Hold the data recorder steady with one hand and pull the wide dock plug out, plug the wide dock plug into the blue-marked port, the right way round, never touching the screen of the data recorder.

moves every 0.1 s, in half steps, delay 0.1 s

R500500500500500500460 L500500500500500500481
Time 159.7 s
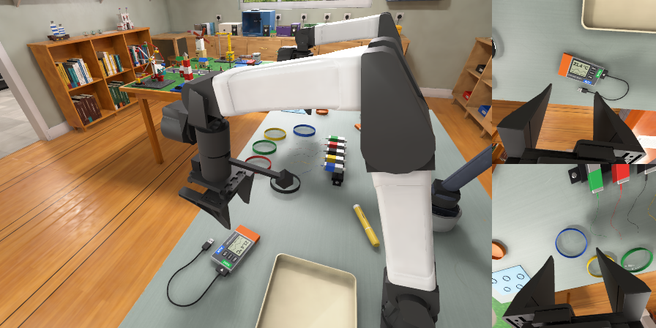C535 R561594467501600498454499411075 L494596336502600500454501411075

R496498491499500502460 L499500498502504501500
R488494474498500508460 L497498495506510502500
R479492455495500511460 L496498493509520504500
R469494434494498515466 L493502488511530505500
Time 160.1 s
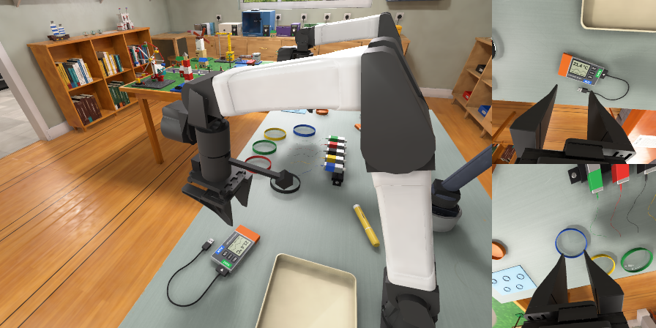C535 R560595465501600498454498411012 L494596335502600501452502412056

R457488417493498519500 L490502483513538505500
R450484406492498523500 L489502481515546506500
R443480403490498524500 L484502481516552508500
R439480400489498526500 L483502479518556509500
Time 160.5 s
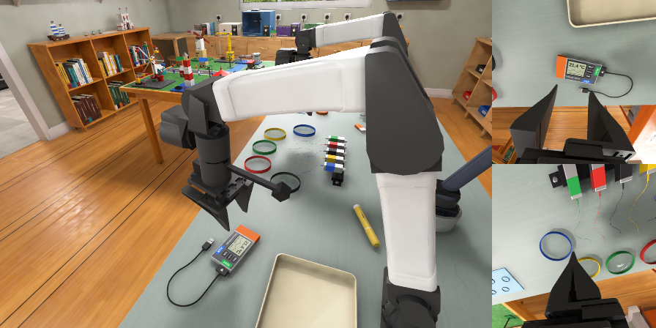C535 R556594455496600495457494410000 L493598333502600504441504420056

R438482397487500526500 L482502481518560509500
R438486395488500524500 L480502480520560509500
R434492396488500524500 L480504482520562509500
R427498399486500521500 L484504483518562509500
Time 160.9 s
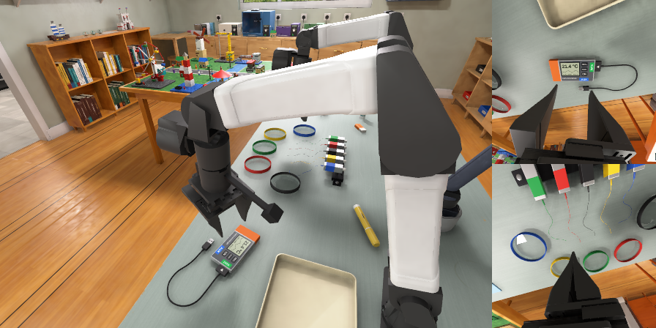C535 R547593439487599490462485409000 L491599329502599510421508439056

R424500402486500521500 L484504483518562509500
R426500402486500521500 L483502485518562509500
R426500402486500521500 L483502485518560509500
R427502400486500521500 L481502485520560509500
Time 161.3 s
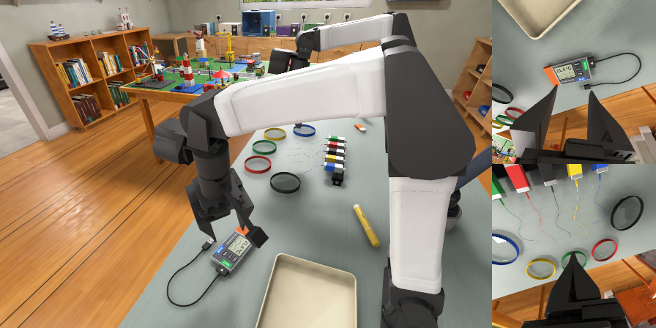C535 R539593425478596485466478409000 L490601326504599515408510462056

R428502397486498521500 L486502484518560509500
R426502394486498521500 L493502480519562507500
R426506394486498521500 L497510479518562503500
R424512394486498521500 L497522479517562498500
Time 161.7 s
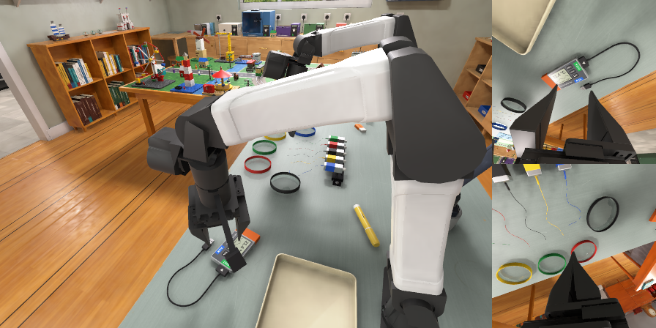C535 R532593410471594479471471409000 L488603323507598520401510486056

R428518397486500521500 L497528479517562496500
R431524400486500521500 L497530479517562496500
R430526401488500522500 L499530479517562496500
R426528404490500522500 L501530480517560496500
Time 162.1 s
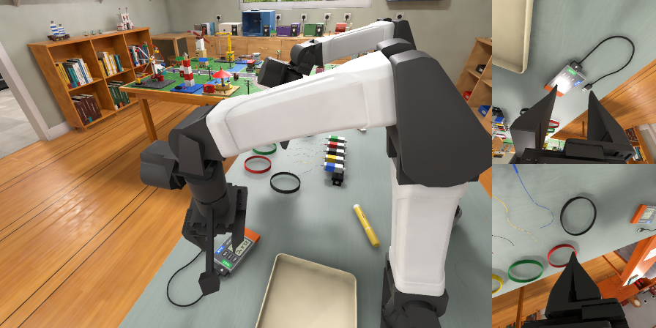C535 R525595398465590475475465410000 L486604320510597524401508509056

R426530404492500523500 L496524483517560498500
R424528404492500523500 L489516485518562503500
R425520408492500523500 L488520489518560503500
R429512416490502522500 L490532491518556503500
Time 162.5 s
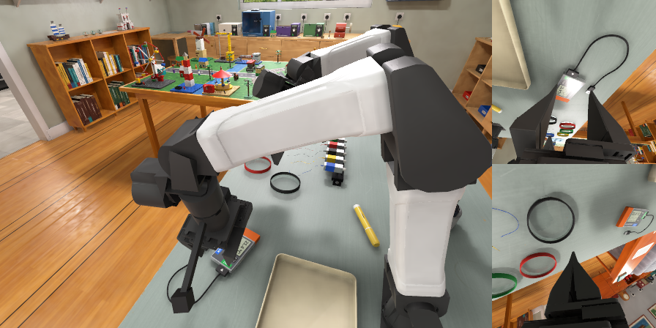C535 R518600384459586471480460410000 L485606316515595527406506534056

R436508430491502520500 L496544499514546502500
R446508445494502517500 L502554509512536501500
R456508462495502513500 L509554513509526498500
hold
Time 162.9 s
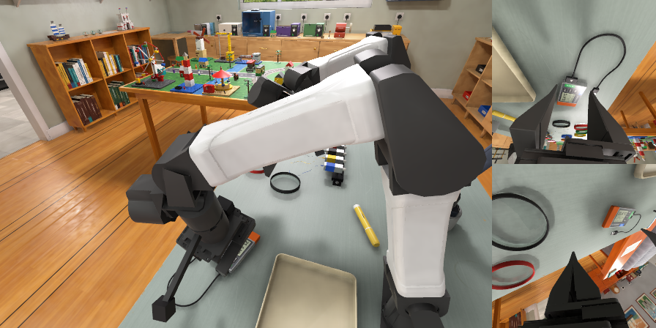C535 R511601374452581467485455412000 L485611315520594528415502553056

hold
hold
R483506494 L498514508
L496516509499500498500
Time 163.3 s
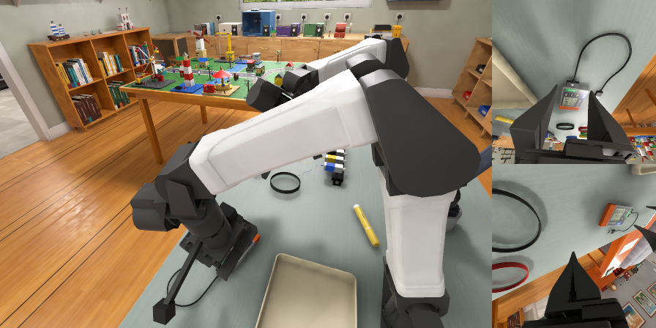C535 R510601373451580466485454412000 L484613316520594528417501556056

L493520513493498496500
L495530517489496493500
L499538520488496491500
L504542516490496491500
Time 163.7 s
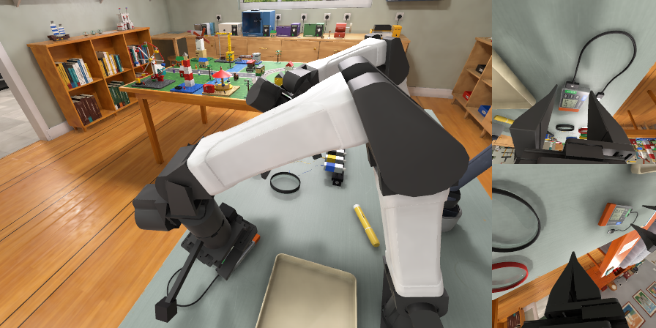C535 R510601373451580466486454412000 L485616318524594526417505556056

L509546506492496492500
L508542500
L509540498
L513538497493500494500
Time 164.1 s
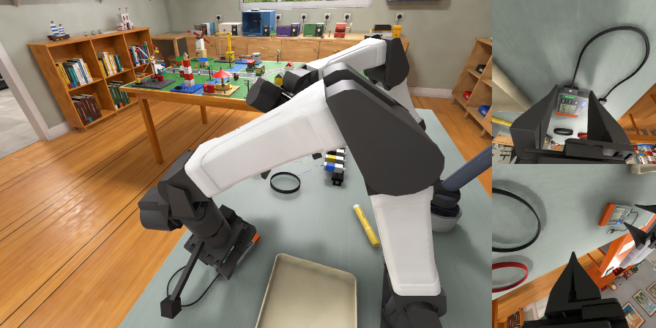C535 R510601373451580466486454412000 L486620319525594524417508555056

L511536497493500494500
hold
L514534495
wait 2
L514532495496500493460
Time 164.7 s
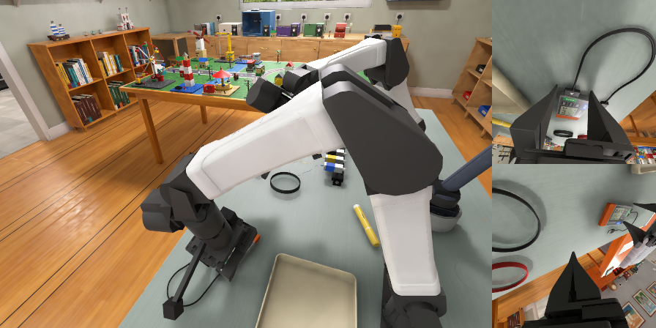C535 R510601373451580466486454412000 L486621319525594524417509555056

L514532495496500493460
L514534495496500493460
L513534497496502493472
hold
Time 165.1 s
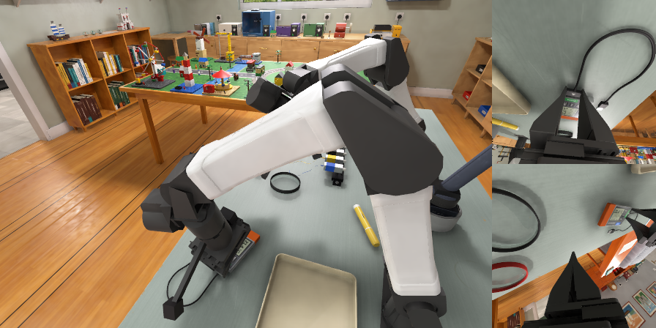C535 R509601373451580466486454412000 L486621319525594523417509555025

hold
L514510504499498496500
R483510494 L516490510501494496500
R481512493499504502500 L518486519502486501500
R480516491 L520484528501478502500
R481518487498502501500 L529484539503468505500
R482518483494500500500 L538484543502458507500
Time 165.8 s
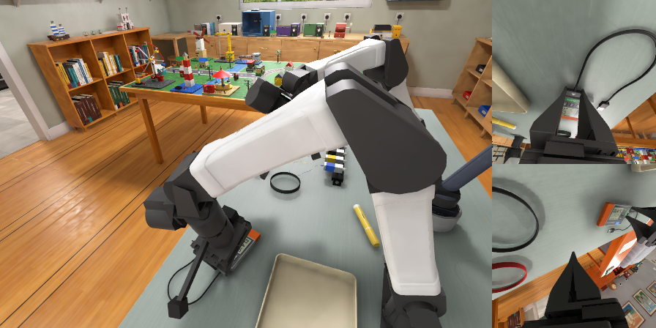C535 R509601372451580466485454413000 L488620320524594524414510549025

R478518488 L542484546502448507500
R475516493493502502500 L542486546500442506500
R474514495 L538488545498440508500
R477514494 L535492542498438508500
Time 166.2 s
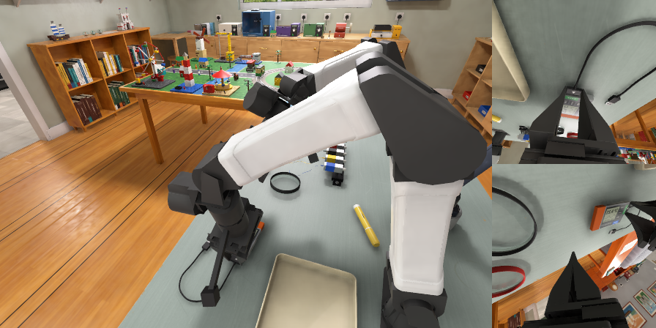C535 R507603372451580466485453413000 L495619326517595526405508531025

R477516492495502503500 L538492543496438507500
R477516492495502503500 L539490541496436507500
R475518492 L538488543497436510500
R475518492493504502500 L537490542497434510500
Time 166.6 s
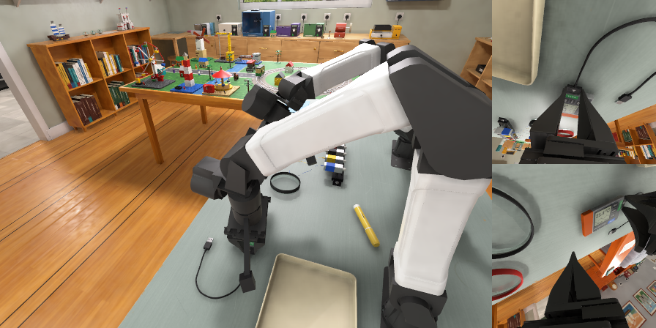C535 R506604372450579465485452413000 L501619331510596527401508510024

R473518491 L537490541497434510500
R475518492 L537494542499434510500
R475518492 L535494542499434510500
R477518492495502503500 L535494542499434510500
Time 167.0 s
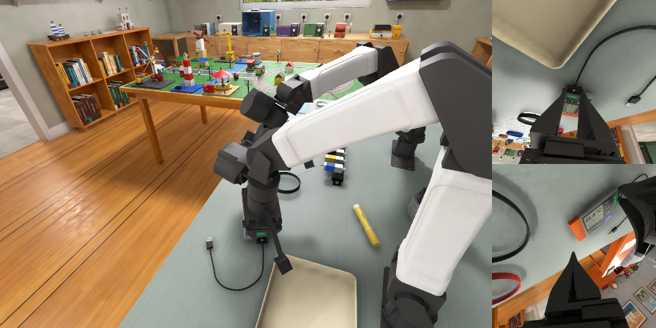C535 R504606371449579465484452414000 L509619337500596526402505481024

R477516492 L534492544499434510500
R477516492495502503500 L534492544499434510500
R477516492 L536492546501434511500
R477518492493502502500 L538494545501434511500
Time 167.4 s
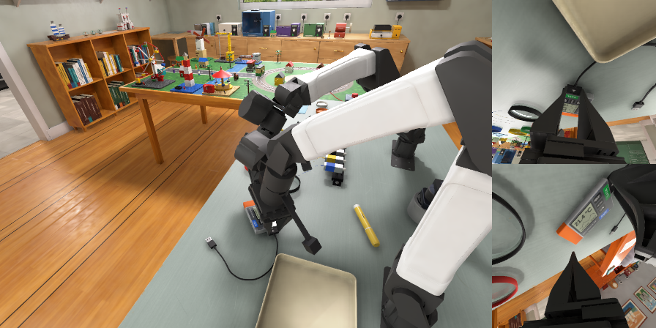C535 R503608371449578465484451414000 L516619343491597524410502457024

R479516493 L541506542498436508500
R479516493 L542516536497438505500
L536518528495444505500
R481514495 L529518522497452505500
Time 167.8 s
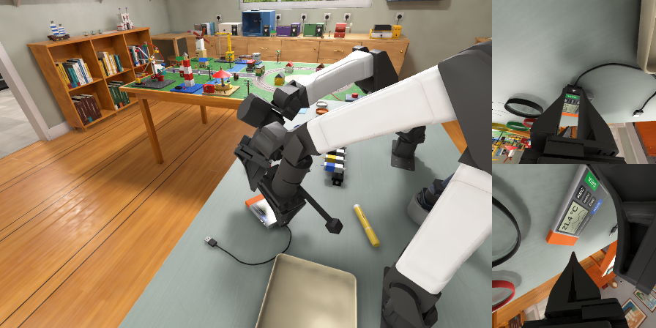C535 R502609370448578464484450415000 L521619349485597520420500440024

R483512495496502501500 L517516513497464503500
hold
R486508496
hold
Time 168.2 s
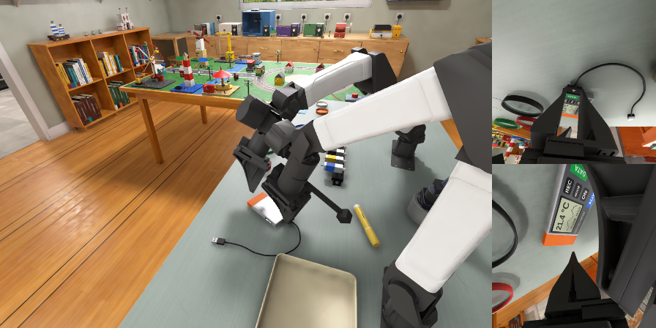C535 R501609370448578464484450415000 L524620352481597517430499428024

hold
hold
hold
hold
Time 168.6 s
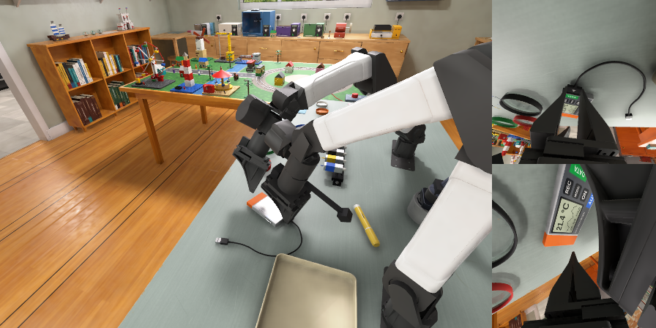C535 R501609370448578464484450415000 L524620352480597517432499427024

hold
hold
hold
hold
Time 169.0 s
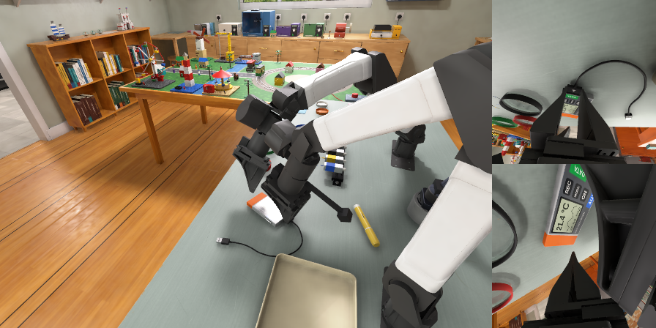C535 R501609370448578464484450415000 L524620352480597517432499427024

hold
hold
R497502505499504504500 L501512496496498501510
R505498514501506504500
R514504518
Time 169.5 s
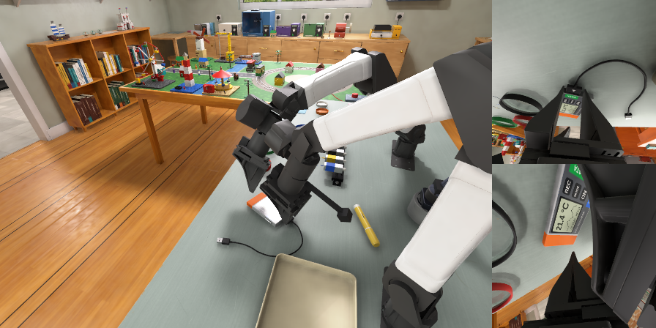C535 R501610370448577464484450415000 L524620352480597517432499427034

R525504523
R517490521500506508500 L504504501502506501500
R512486518 L507502504508512502500
R506510516500506506500 L507502504507518504500
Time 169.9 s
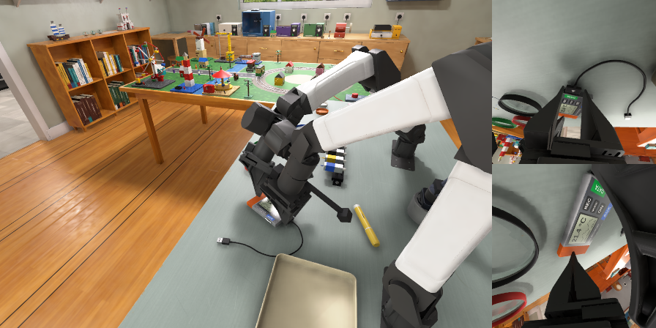C535 R506615372449579466482451415000 L524620352480597517432499427034

R507540514502506501500 L508504502507520504500
R527576523510506484500 L508504500506518502500
R549608533518506472500 L511508499504514499500
R558614538521504466500 L511508497502510499500
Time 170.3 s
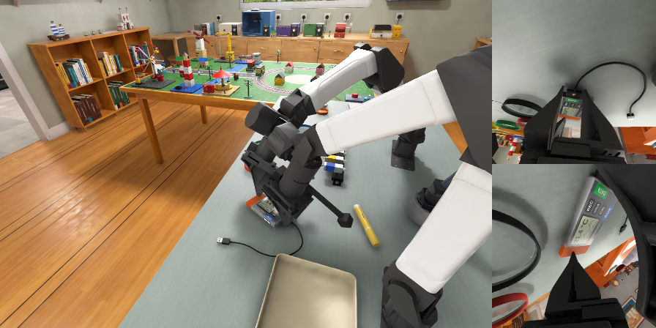C535 R506615372447577465482450415000 L525621351481596519427499431034

hold
R558612538
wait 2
L504502499499504496500
L498500501
L489502510502504499500
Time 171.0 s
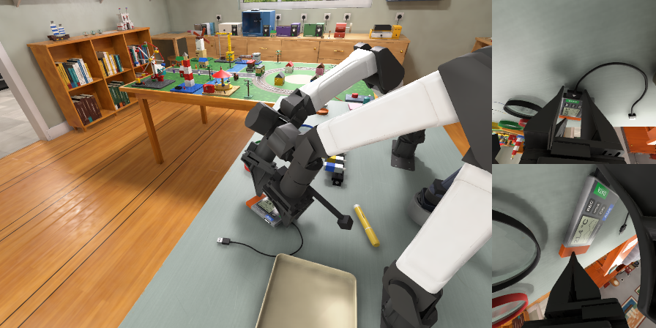C535 R506616372447577465482450415000 L525621351481596520427499432034

L485502517504504499500
L485504517504504499500
L486508515
hold
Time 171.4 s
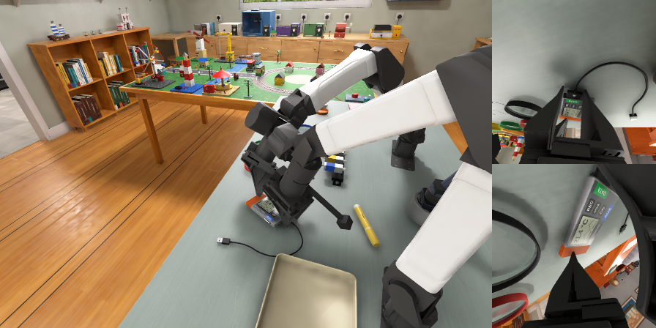C535 R506616372447577465482450415000 L525621351482596519426500433034

L488508513504502501500
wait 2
L483496518507502504500
L478488523509500504500
L476486523
hold
L483496518505502503500
L493508511501502498500
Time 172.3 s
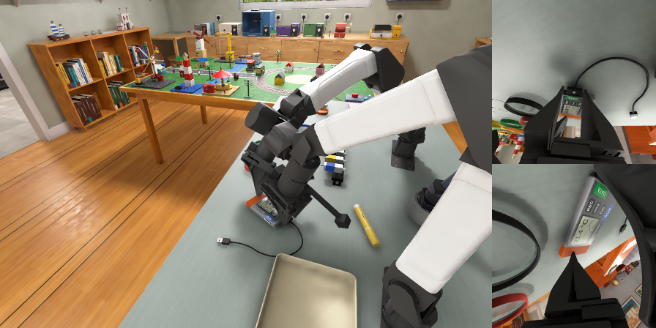C535 R506616372447577465482450415000 L523620352481596521426500432034

L497514503499502498500
L501516498497502495500
L501512498
hold
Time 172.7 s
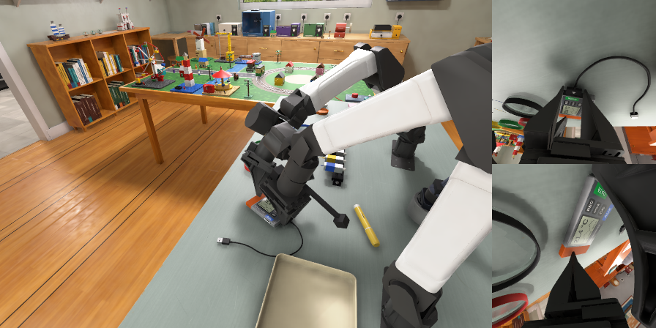C535 R506616372447577465482450415000 L523621351481596520426500433034

hold
L506516491495500495500
L510520484493500494500
L511522482
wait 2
L510520484493500494465
hold
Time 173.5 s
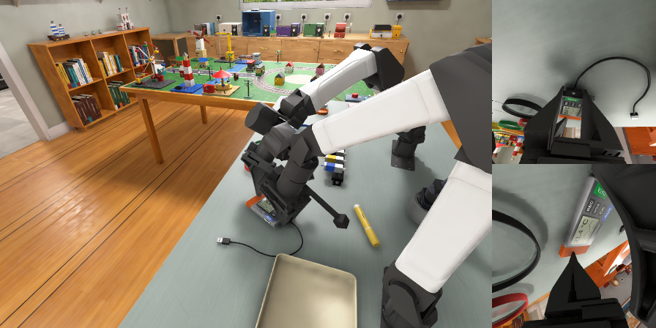C535 R506616372447577465482450415000 L523621351481596519426499433033

L512520485
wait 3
R567630561529508460500 L524518471488500489500
R575650584538512456500 L536518456480500482500
R584670606546514450500 L551516439473500478500
R591688627556518444500 L566516422466500473500
R600700641561518441500 L578516405459498467500
R606710656565520438500 L588518391454494463500
R612718667570522436500 L600518375446490459500
R615726678573524432500 L613516360440490453500
R617728679 L629512345435500446500
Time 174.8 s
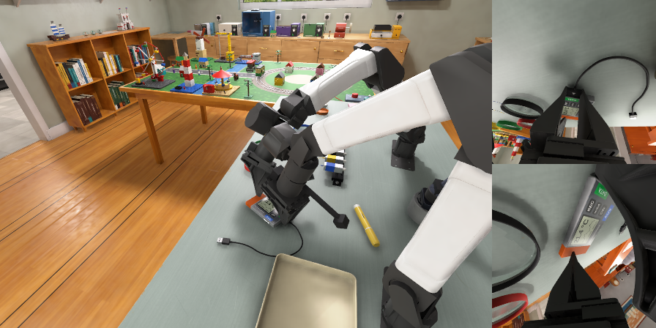C535 R506617373448578466481451415000 L524621350481597518427498432024

R617726679 L641510332429510438500
L642508328429504438500
L639508331428496442500
R501500498500500500500 L492500508503500503500
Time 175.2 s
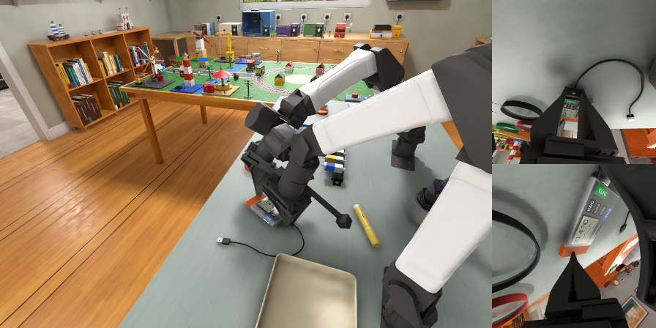C535 R506617373448578467481451415000 L526621347485598513426498432024

hold
L469502533
hold
hold
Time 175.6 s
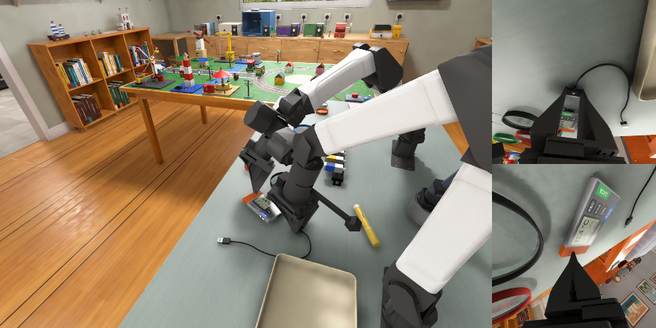C535 R504615374444576467481450415000 L529621344488599510427498432024

R518494492500494494500 L468486529513506512500
R519476497499492496500 L461474529518512511500
R532474504500492494500 L454474525522522512500
R544472513498494491500 L452478517524530512500
R546468514492498492500 L454482509526540511500
R541464509483502495500 L457488505526550511500
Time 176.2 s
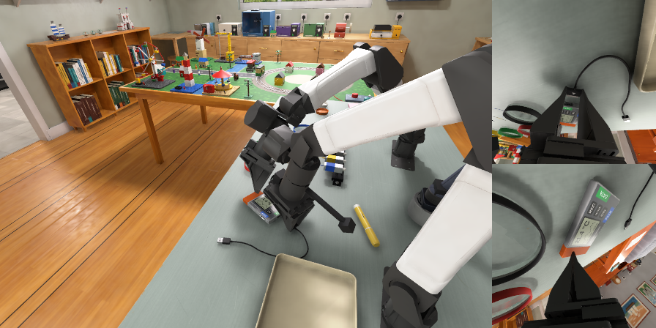C535 R506614375447578467481451415000 L524619346486597517422500437024

R531464502476506496500 L462496503520556503500
R523468498472508497500 L467502500513560497500
R517470492469508498500 L464504503510564494500
R516472488469508498500 L461506506510564494500
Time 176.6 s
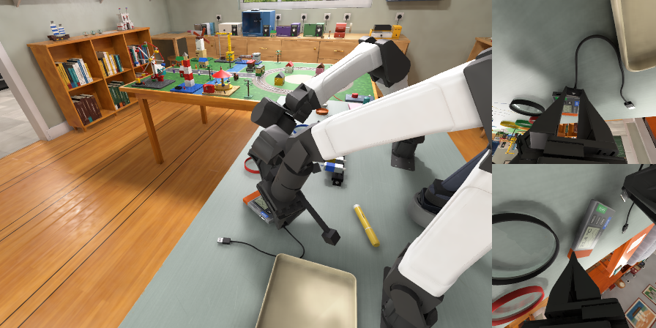C535 R512613376450578462477446419000 L518618345489595527411502454024

R517470484467508500500 L459502508509566496500
R515468483467508500500 L461500506509566496500
R514466485467508502500 L466500504507566496500
R510466486467508502500 L467500500508566494500
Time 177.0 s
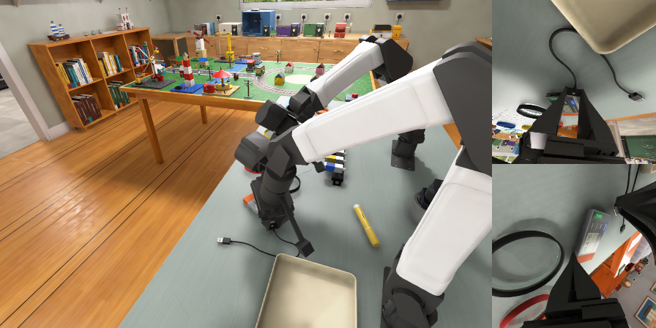C535 R516615375452576456471439427000 L512619345498595532402505479024

R511466488467508502500 L469502500508564494500
R511464488467508502500 L472500503508564494500
R514464487467508500500 L478502515506566493500
R514462487469508500500 L483500525506568493500
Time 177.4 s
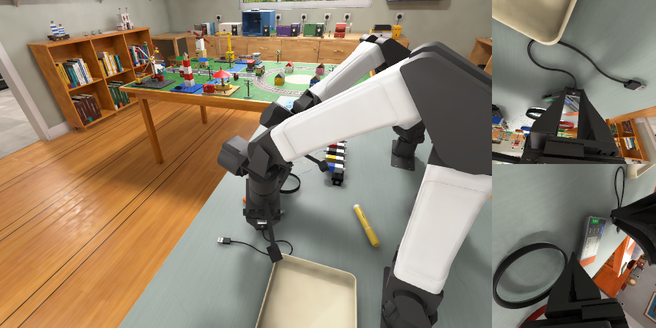C535 R519615375453572449467432434000 L507619345507594533400506502024

R514462487468506502500 L484502531506568493500
R514466485468506502500 L486504529506566493500
R515474475472506503500 L485504527506564493500
R516484463479506503500 L487506528506562493500
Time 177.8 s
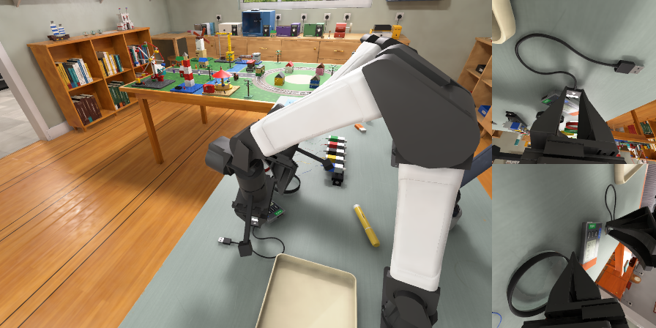C535 R522615373453568443462427444000 L503619348517593531405507530024

R518506453487506501500 L487504526504558493500
R523524452492504498500 L489502526503554495500
R525530453 L491502518501546496500
R517528465 L493502511499538498500
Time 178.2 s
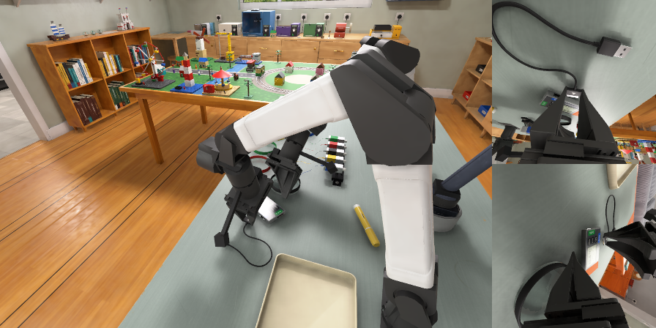C535 R525616369453564439460423450000 L499620351526593527416508553024

R505522481 L497504503497528497500
L498504499
hold
hold
